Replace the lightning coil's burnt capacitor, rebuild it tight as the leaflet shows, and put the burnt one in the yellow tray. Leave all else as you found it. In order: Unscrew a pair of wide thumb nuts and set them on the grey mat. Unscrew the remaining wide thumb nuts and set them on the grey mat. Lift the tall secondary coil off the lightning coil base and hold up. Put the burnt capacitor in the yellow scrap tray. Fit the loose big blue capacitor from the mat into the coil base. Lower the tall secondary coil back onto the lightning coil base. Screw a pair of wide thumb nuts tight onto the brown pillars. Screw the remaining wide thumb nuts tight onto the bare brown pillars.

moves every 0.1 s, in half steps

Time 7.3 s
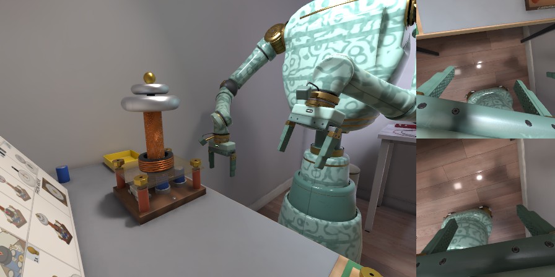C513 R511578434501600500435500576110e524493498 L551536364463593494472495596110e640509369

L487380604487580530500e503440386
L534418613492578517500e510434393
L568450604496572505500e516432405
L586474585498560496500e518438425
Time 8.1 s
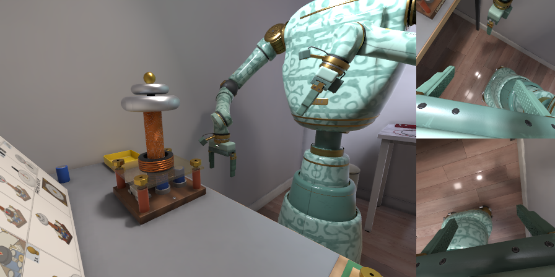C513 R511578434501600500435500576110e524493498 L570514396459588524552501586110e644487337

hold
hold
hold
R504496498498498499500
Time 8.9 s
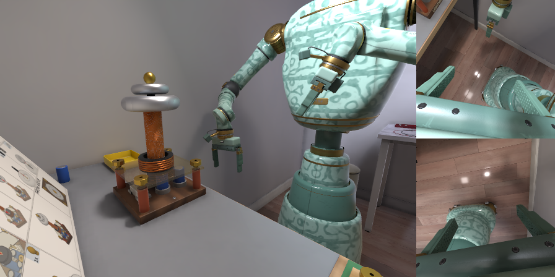C513 R519573430509599493426512567110e527495500 L570514396460588524552500585110e644487337

R552440469475466486500e529520528
R547426476471462488500e534520531
R538414487468458493500e539520538
R528406499466456499500e544520542
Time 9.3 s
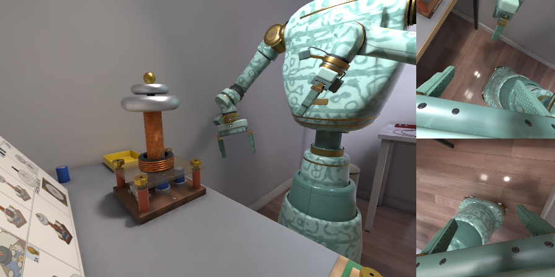C513 R528555426521595475412529537110e534499508 L570514396460588524552500585110e644487337

R517404514465456506500e544516544
R507406526467456513500e545512546
R500410538471458521500e544508544
R499418547476460524500e542504543
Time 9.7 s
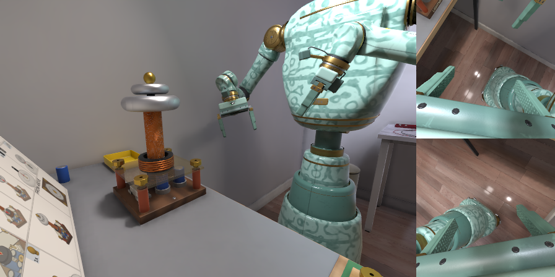C513 R529535432520589460402522500110e544501518 L570514396460588524552500585110e644487337

R497432549482464526500e539500538
R497444546487470526500e533498533
R499456540491476521500e525498527
R499468530495482516500e517498521
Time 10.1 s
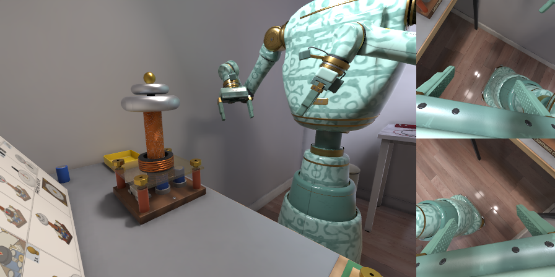C513 R528523442513588455403503478110e551501526 L570514396460588524552500585110e644487337

R499482517497490510500e509498512
Re503498505
hold
hold
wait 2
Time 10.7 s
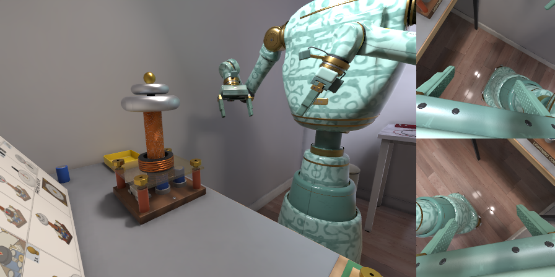C513 R528522443512588454403500475110e553501527 L570514396460588524552500585110e644487337

B503500500
B506500499
B509499499
B512499499
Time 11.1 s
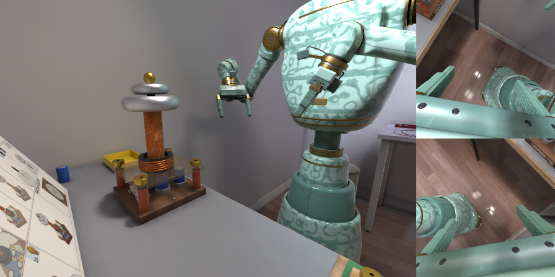C513 R526522442512588454403500475110e551501526 L568514395460588524552500585110e642487336

B515498499
B517498498
B520498498
B523498498
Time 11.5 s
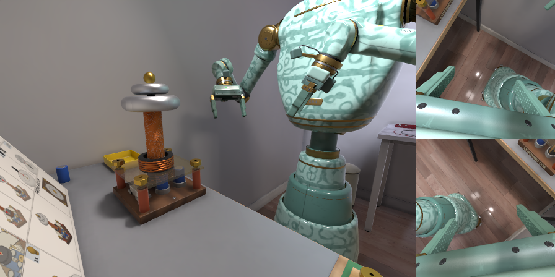C513 R520522438512588454403500476110e545501522 L562514391460588525553500585110e635487331

L501500498 B525498498
B527498498
B528498497
B530497497
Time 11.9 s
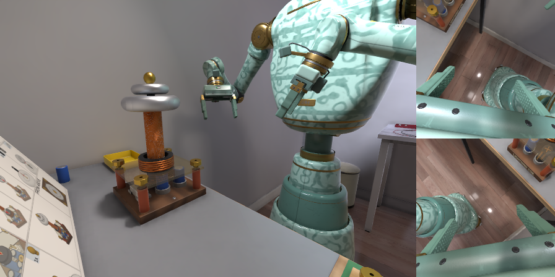C513 R509522431511588454403500477110e536501516 L550514384460588525554500584110e625487324

B531497497
B532497497
B533497497
R502498501 B534497497
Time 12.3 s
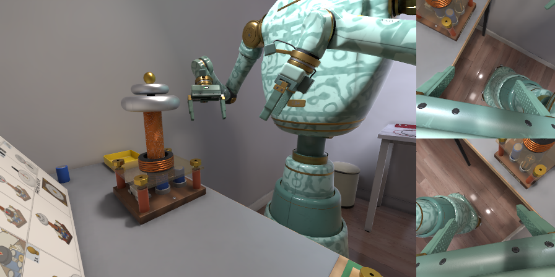C513 R497522424511588454403500477110e525501508 L538514376460588525554500584110e612487316

B534497497
B533497497
B532497497
B532497497
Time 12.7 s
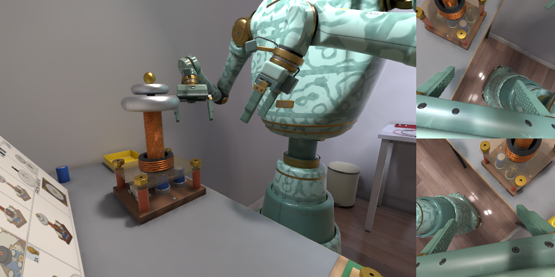C513 R485522417510588454402500478110e513501501 L525514368461588526555500583110e598487308

B531497497
B529498497
B527498498
B526498498
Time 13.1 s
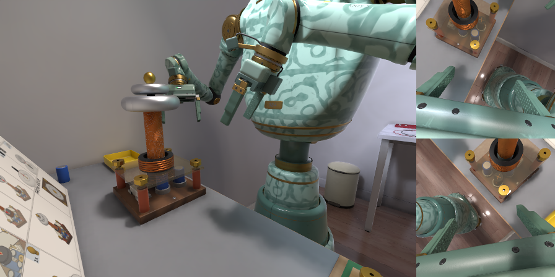C513 R474522410510588454402500479110e503501494 L514514362461588526556500583110e586487300

B524498498
B522498498
B519498498
L502498501 B516498498
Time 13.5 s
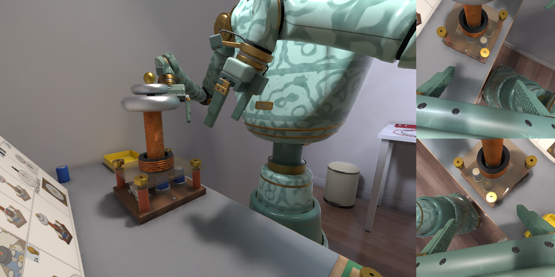C513 R466522406510588454402500480110e495501489 L506514357461588526556500583110e577487295

B513499499
B511499499
B508499499
B504500500
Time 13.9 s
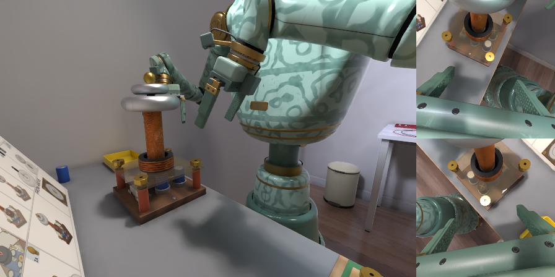C513 R462522404510588454402500480110e491501487 L502514355461588526557500582110e573487292

hold
hold
hold
hold
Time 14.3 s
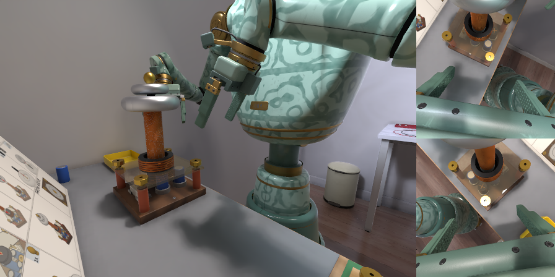C513 R463522404510588454402500480110e491501487 L502514355461588526556500583110e573487292

R501504498500504500460 L495508504500506500460
R503510495500508500460 L490520510500512500460
R507520490500514500460 L481534516500520500460
R508526489500520500472 L475546519500528500462
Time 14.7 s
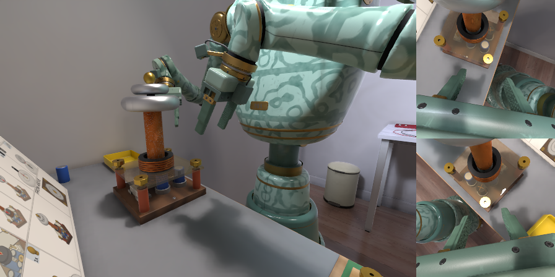C513 R464525402506588453401500488044e494503485 L499520357465588531566500575070e571489294

R506528487500522500500 L472550522500532500500
R509528487500520500500e548524477 L475548522500530500500
R507522490500516500500 L481538516500522500500
R505512493499510502500 L489524509500514500500
